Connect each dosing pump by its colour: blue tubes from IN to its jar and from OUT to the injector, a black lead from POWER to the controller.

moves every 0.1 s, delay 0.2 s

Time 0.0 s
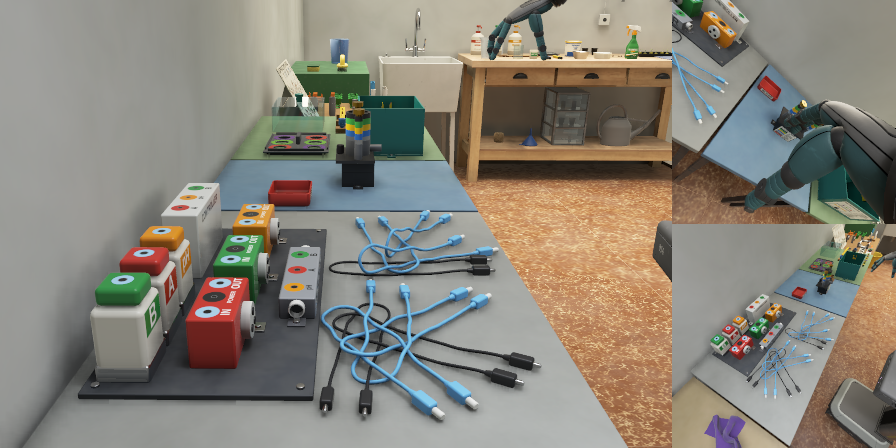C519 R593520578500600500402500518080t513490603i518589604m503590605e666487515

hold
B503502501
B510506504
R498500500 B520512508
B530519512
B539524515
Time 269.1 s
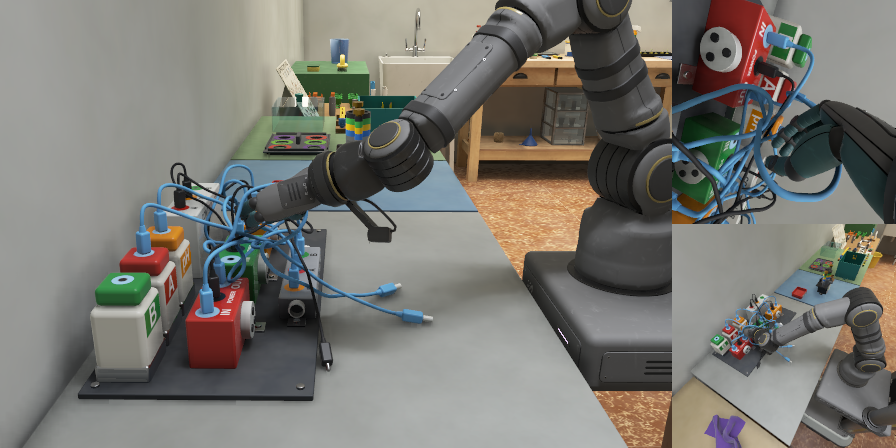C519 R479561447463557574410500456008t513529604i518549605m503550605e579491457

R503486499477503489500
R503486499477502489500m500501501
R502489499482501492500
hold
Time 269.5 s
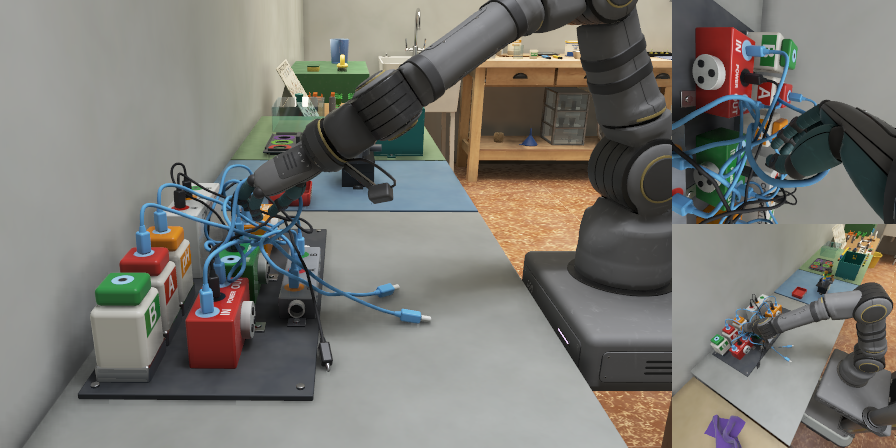C519 R480557446474577559409500459009t513529605i518550606m503550605e582489461

hold
R500499501498500499500
R500499501m500499500
hold
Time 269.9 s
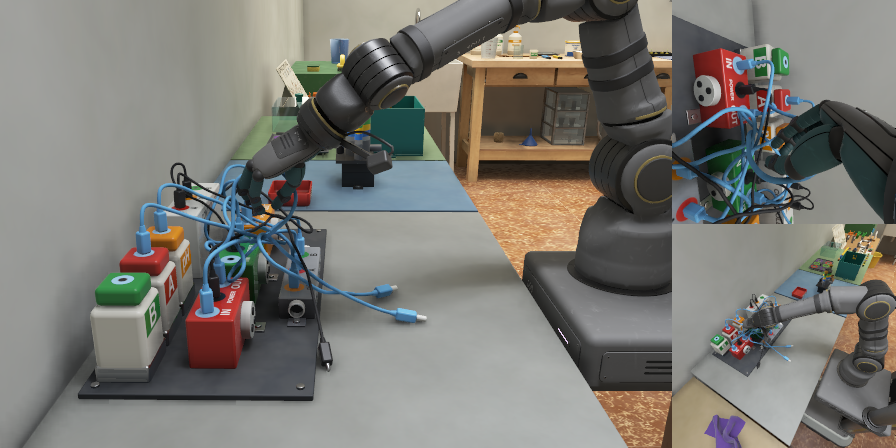C519 R481555445478585549409500459009t513528605i518550606m504551606e583489462

hold
R508496483498501500500t500499500i500502500m500502500
R516494465496502499500t500493500i500507500m500509499
R526496447490504498500t500490500i500510500m500513499
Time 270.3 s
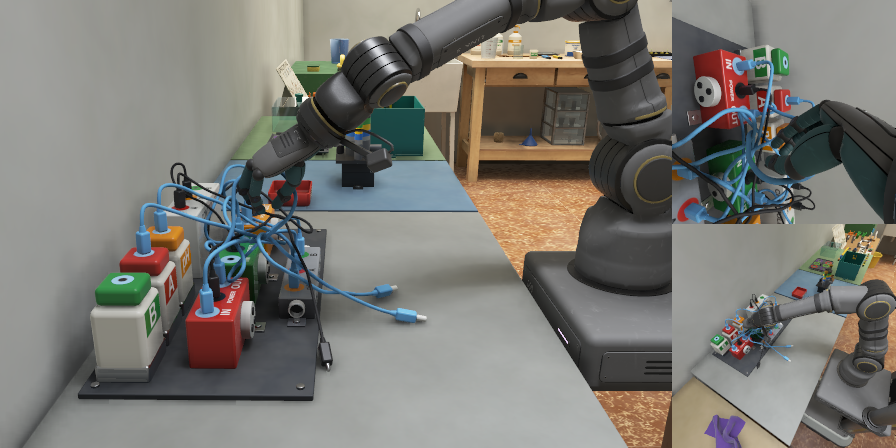C519 R481555445479585548409500459009t513528605i518550606m504550606e583489462

R533504441484507496500m500512499
R536519443480509495500m500505500
R536535449479511493500m500500501
R532550460479511492500
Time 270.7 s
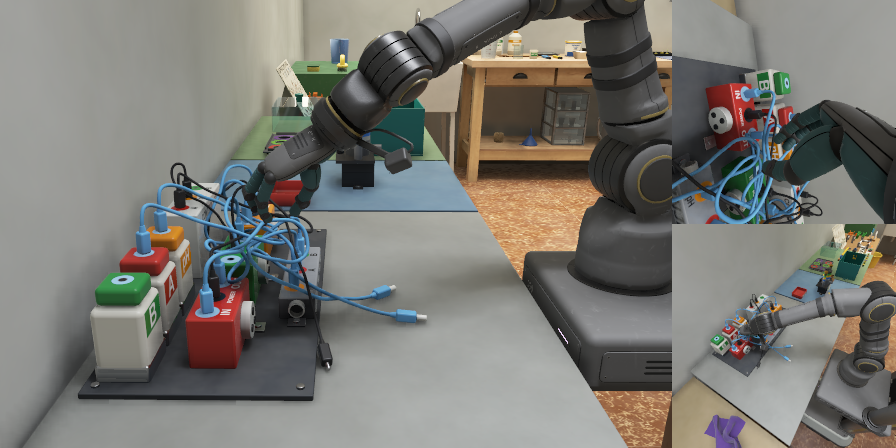C519 R488555429483590539407498464028t513520605i518559606m504562605e585488460

R526560472481511492500m500498500
R517560486484509493500
R509553498488507495500
R504536503
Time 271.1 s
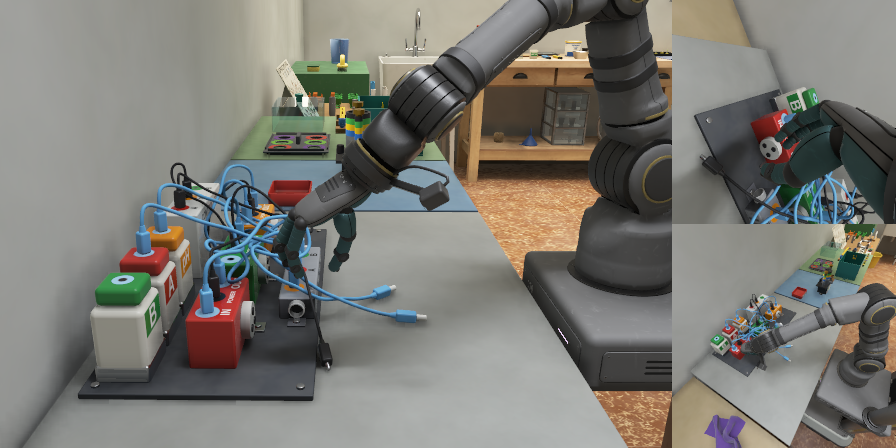C519 R498570416493598521403499475029t513518605i518560606m504561605e582490457

hold
hold
hold
hold
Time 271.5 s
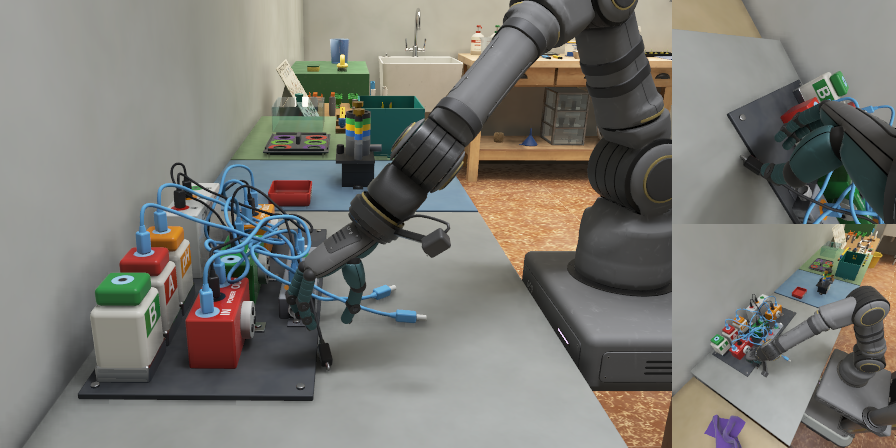C519 R500582416497599513402500480029t513518605i518560606m504560605e579491456

hold
R497512509499499499500
R496523516498497499500
R495528518
R496526515
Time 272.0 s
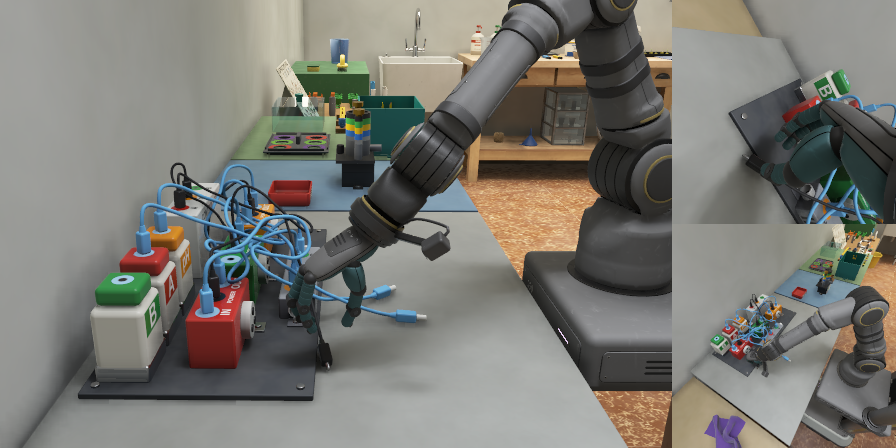C519 R500583417498599513402500479029t513518605i518560606m504560605e578492457

R498520510
R499514507
R499508504
hold
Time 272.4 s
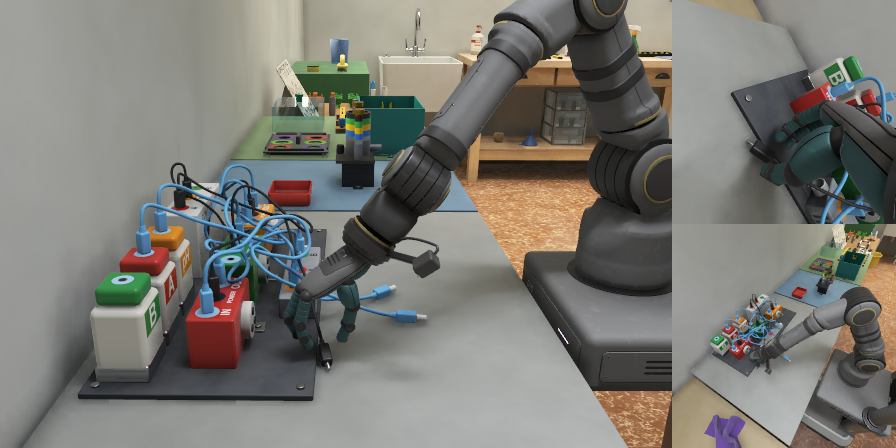C519 R499591421498599511403501477029t513518605i518560606m504560605e575493456

hold
R500500501
hold
hold
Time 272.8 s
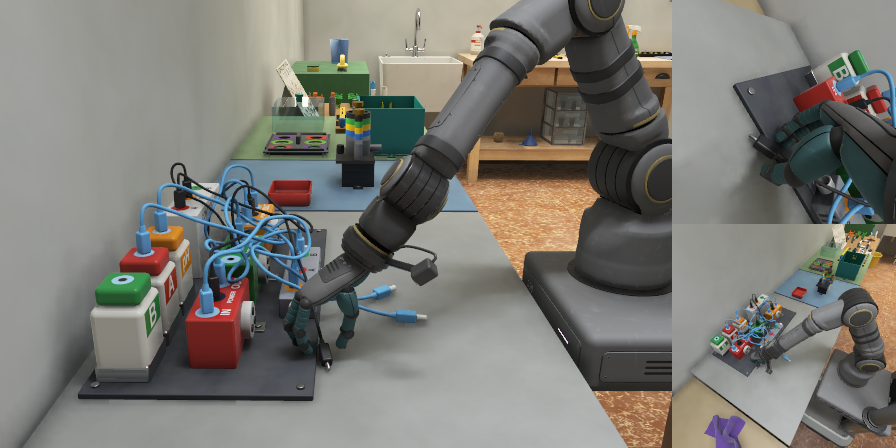C519 R499593422498599511403501477029t513518605i518560606m504560605e575494456

Rt500503500i500496500m500498500
Rt500505500i500494500m500495500
Rt500505500i500494500
Rt500505500i500493500m500495500
Rt500504500i500493500m500495500
Rt500504500i500493499m500495500
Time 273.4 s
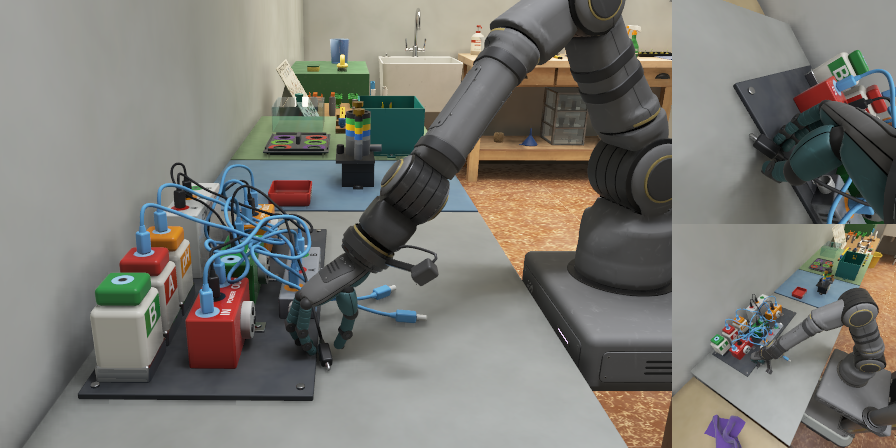C519 R499593422498599511403501477020t513523605i518555606m504556605e575494456

Rt500504500i500493499m500495500
Rt499500500i500498499m500495500
Rm500495500
Rt500500499m500495500
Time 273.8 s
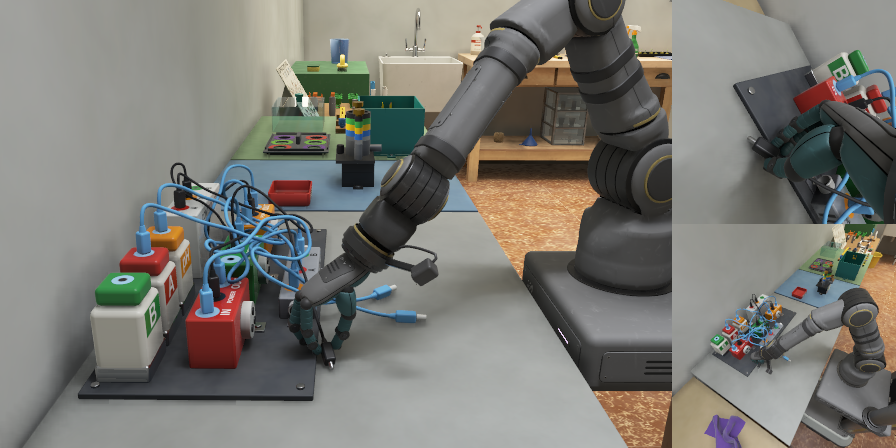C519 R499593422498599511403501477011t513525605i518549606m504550605e575494456

Rm500495500
Rt501502500i499500500m500497500
Rt501508498i499497499m500500499
Rt501514496i499493497m500499498
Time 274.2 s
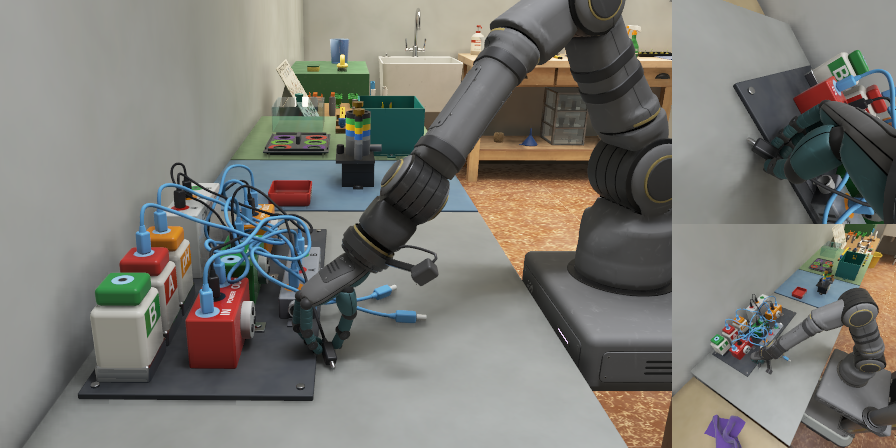C519 R499593422498599511403501477010t512524604i518549605m504545606e575494456

R501499501t501517494i500490496m500497497
R507492505t501515495
R515484509
R526472516i499491497
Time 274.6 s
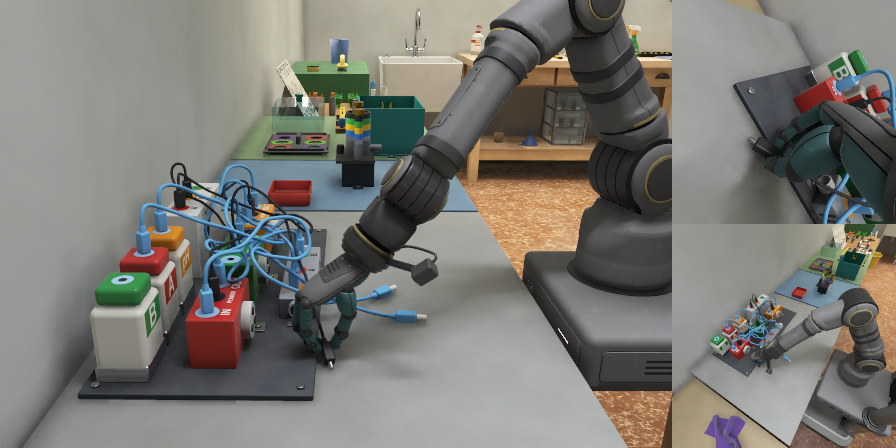C519 R499593422498599511403501477007t512527604i518548605m503546605e576493456

R534461522501500501500
R539451528505501506500
R540443533511502512500
R535438538517503520500
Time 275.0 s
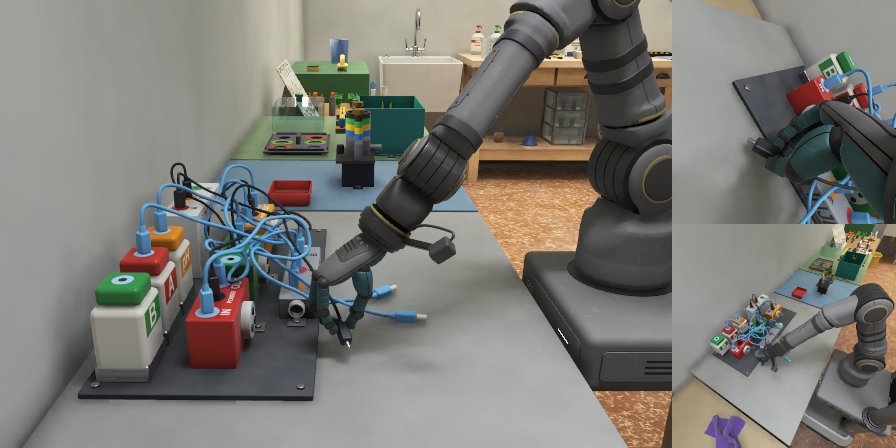C519 R506584427497599511403500477007t512527604i518549605m503546605e589487461

R527436542522504526500
R514438546524504530500
R502442547524503532500
R492449545522501530500
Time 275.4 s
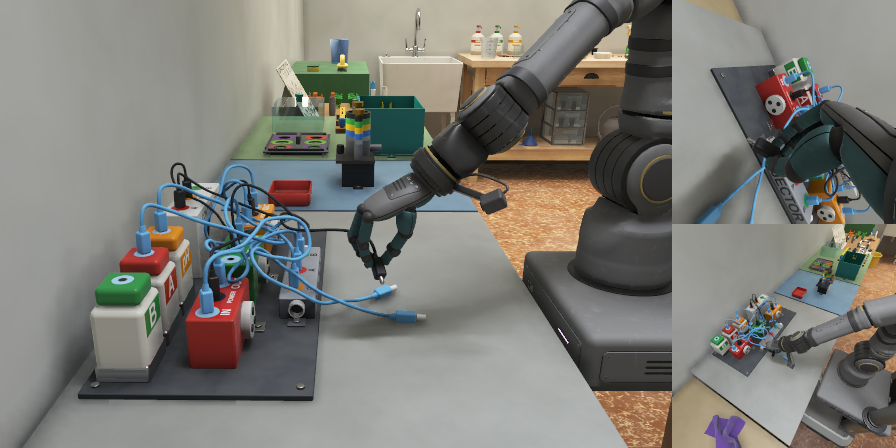C519 R516565439478593528404483478007t512527604i518549605m503546605e614485465

R486458541520499527500
R481466538518498523500
R477471535516497521500
R475475533515495518500
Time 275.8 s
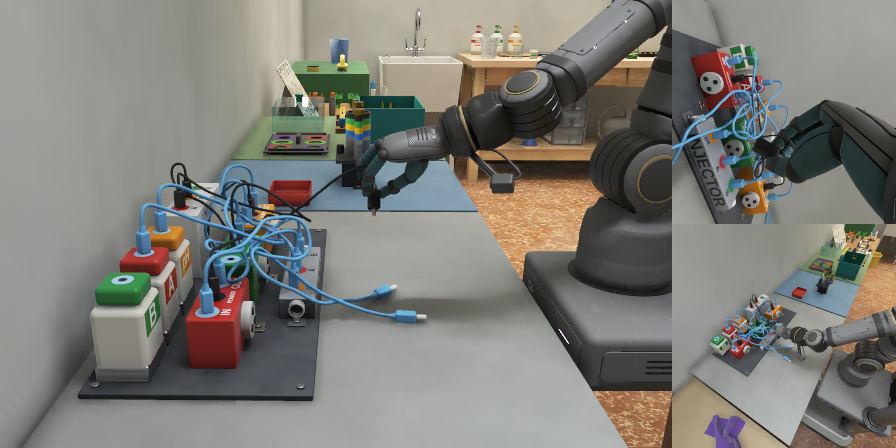C519 R513549453452573548413460473007t512527604i518549605m503546605e623486465

R474479533514494517500
R474482533514493516500
R472483533514492515500
R470484534514491514500
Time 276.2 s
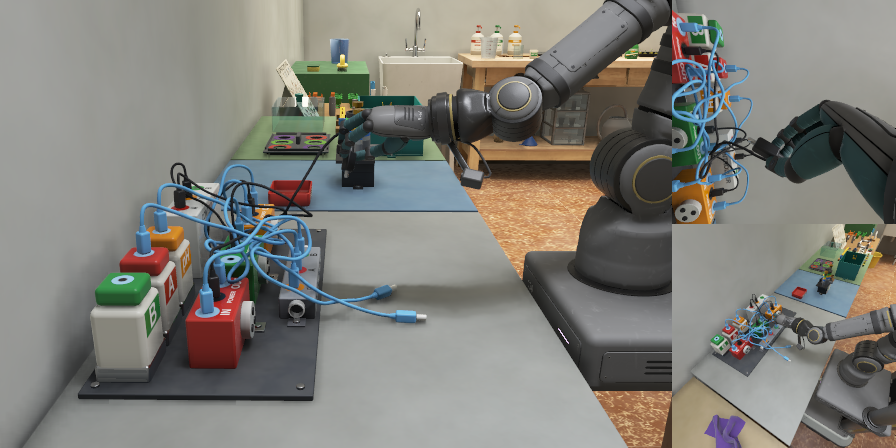C519 R506541464437554556423449462007t512527604i518549605m503546605e620485465

R467485535515490513500
R464486537515489512500
R462487539516487511500
R458488541518485509500
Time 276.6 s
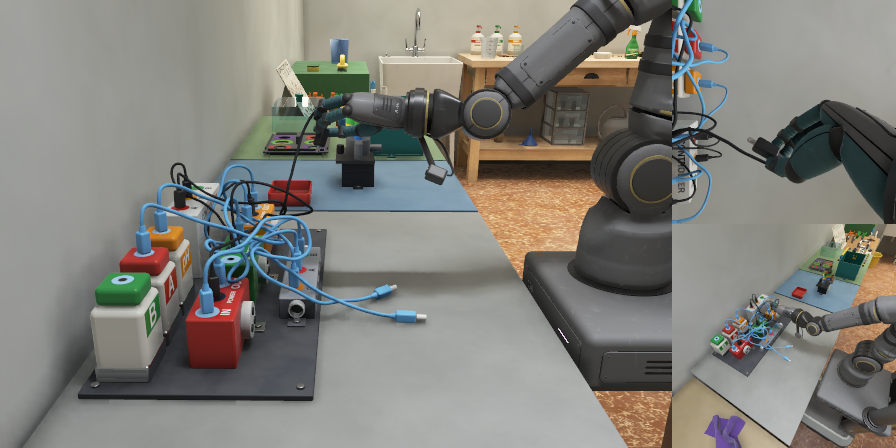C519 R496535474425535556435445448007t512527604i518549605m503546605e610484466

R456490544519483507500
R453492546521481504500
R451495547522480501500
R450498547523479496500
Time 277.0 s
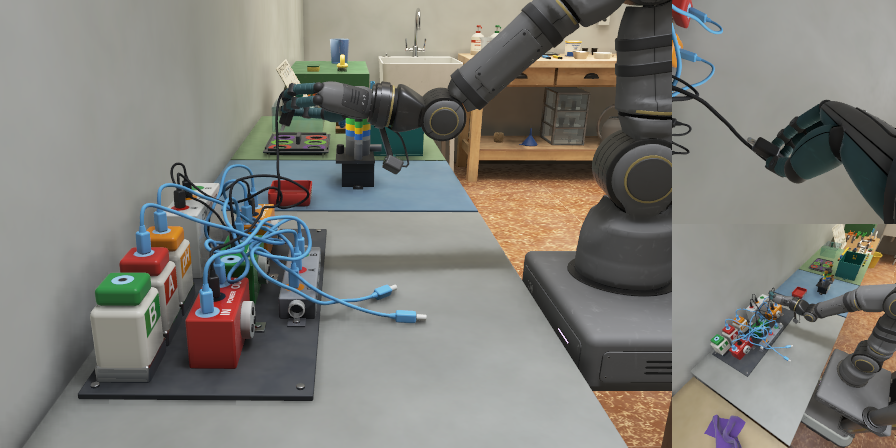C519 R482530487414517548450450429007t512527604i518549605m503546605e594486470

R451501545524478491500
R454504542524479486500
R456508539523481483500
R457516535521486482500
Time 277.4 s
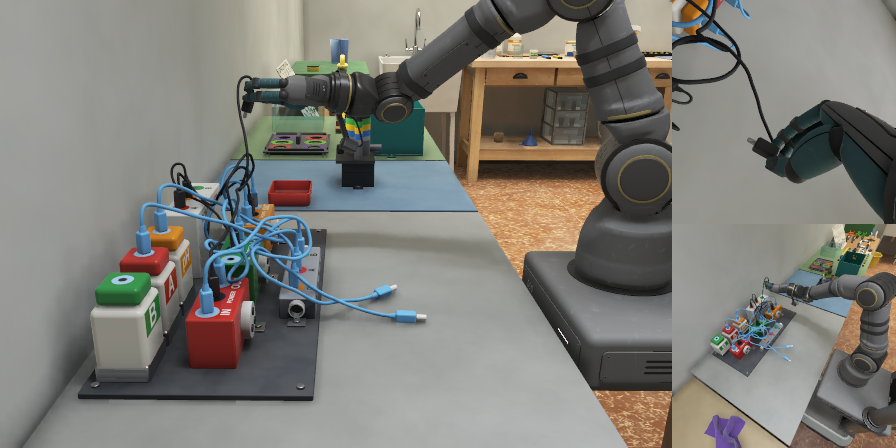C519 R467529500406511531467471410007t512527604i518549605m503546605e578492478

R458525530517490483500
R460540523511494488500
R465551515
R474554506
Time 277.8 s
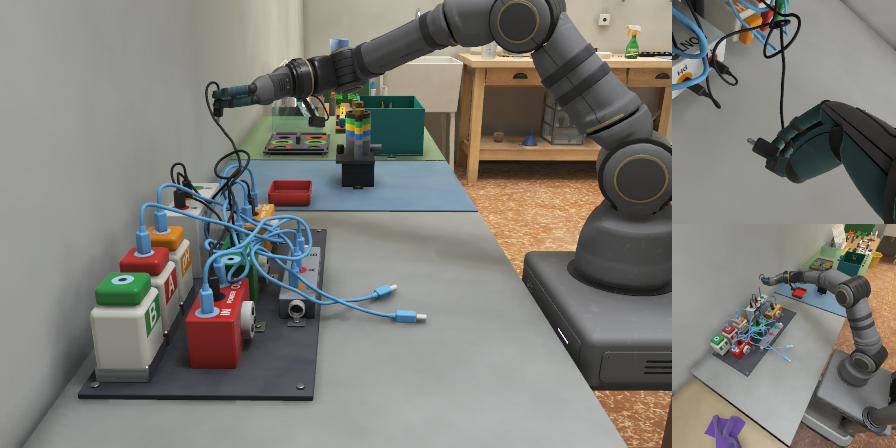C519 R453535511405523519479496402007t512527604i518549605m503546605e563505485

R483547501
R491531499
R496517499
hold
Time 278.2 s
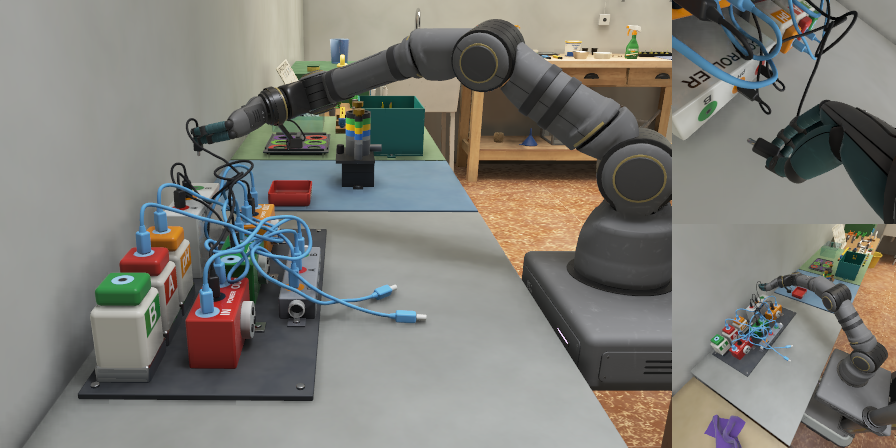C519 R445551513405526518481500402007t512527604i518549605m503546605e556515489

hold
hold
hold
hold
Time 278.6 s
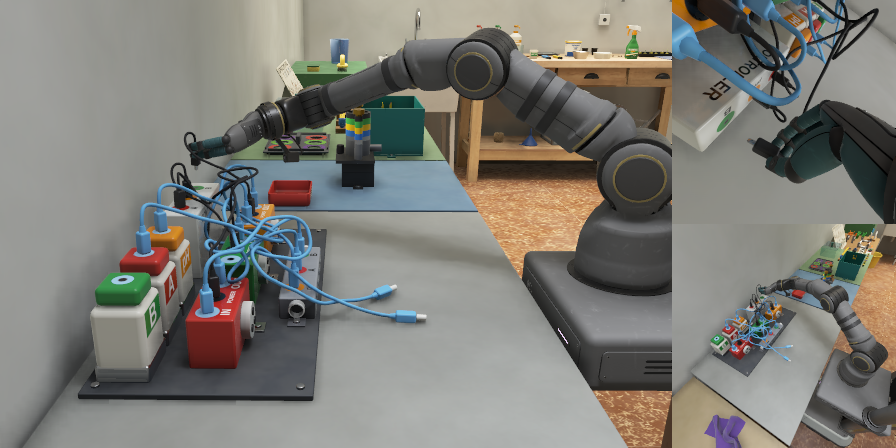C519 R444554513405526518481500402007t512527604i518549605m503546605e556516489

hold
R500499499
hold
hold
hold
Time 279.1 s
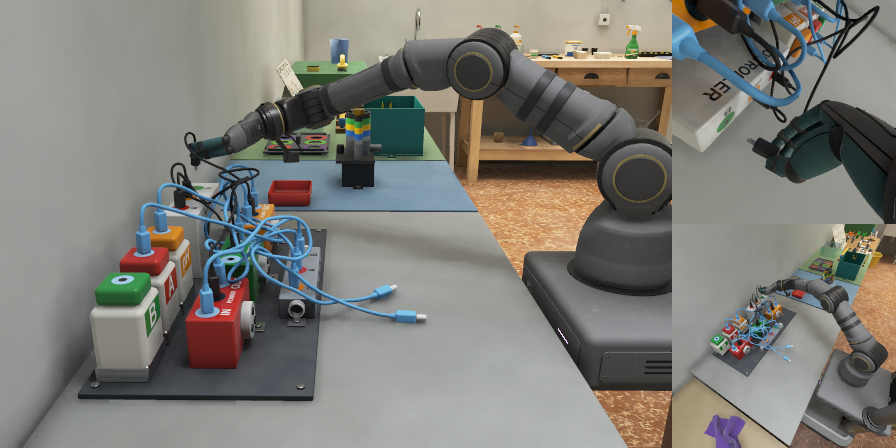C519 R444554512405526518481500402007t512527604i518549605m503546605e556516489

R500499500
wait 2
R499504500498500498500
R498510500495500497500
R498514501493500495500
R498515501493501495500
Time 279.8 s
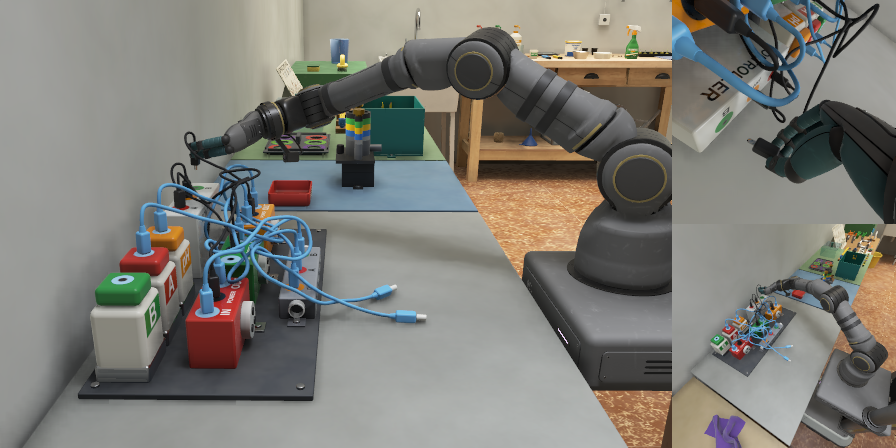C519 R444554512405527518481499402007t512527604i518549605m503546605e555517489

R498514501495501496500
R499512500
R500511500
R500511500499500500500
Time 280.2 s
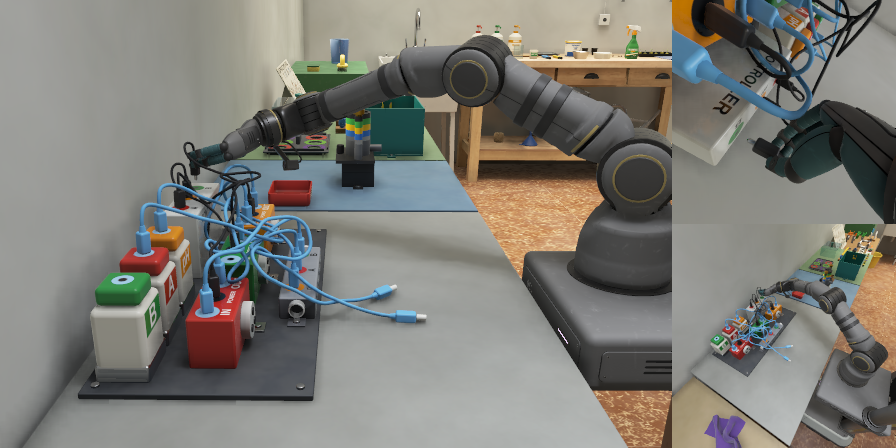C519 R444559512407533517480493402007t512527604i518549605m503546605e554519490

R500510501
R500510501
R500512502
R500516503
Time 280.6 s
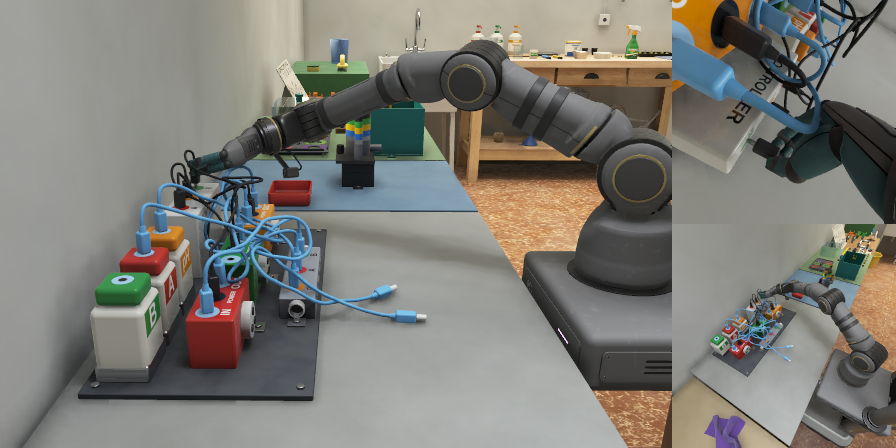C519 R444561512407533517480492402007t511527604i518549605m503546605e554521490

R500519504
R499520505
R500519505
R501513504
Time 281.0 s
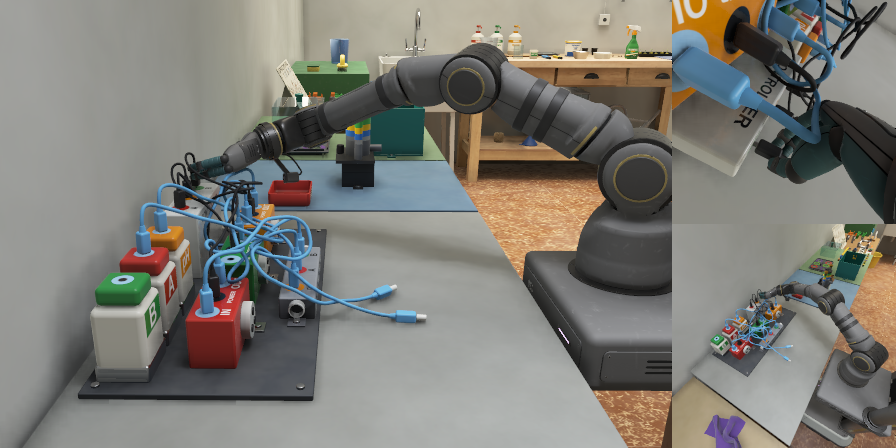C519 R444564512407532516480492402007t509528603i517549605m503547605e553522491

R501505502
R500497500
R499495500
R499494499
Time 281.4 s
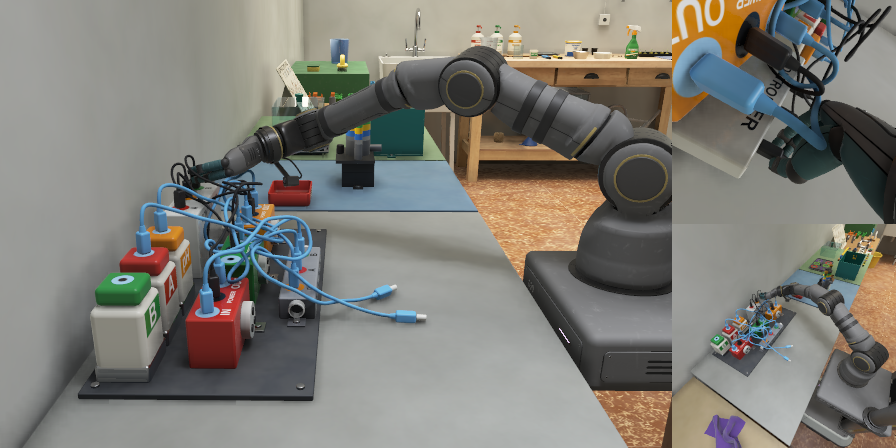C519 R444564513407532516480492402007t509529603i517549605m502548605e553522491

hold
hold
hold
hold
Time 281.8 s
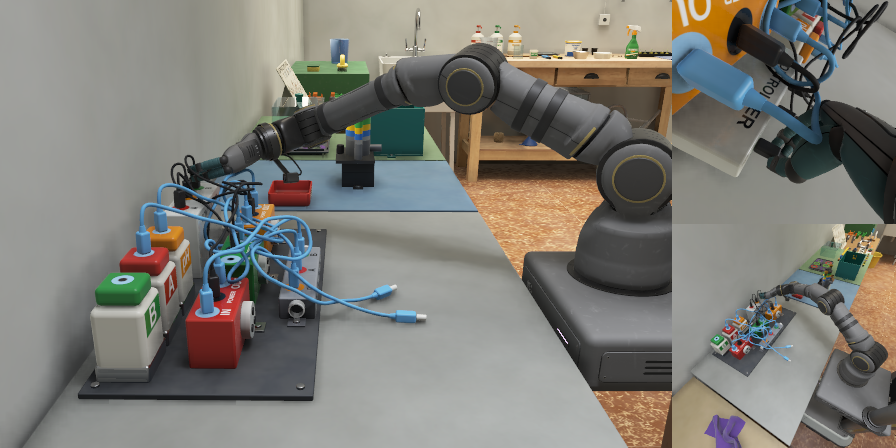C519 R443563513407534517480492402007t511528604i518549605m503547605e553521491

R501497500
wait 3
Rt501509497i499494497m500499499
Rt501501500i500502499m500505500
Rt500495501i500507500m500510501
Rt500494501i500507501m500510501
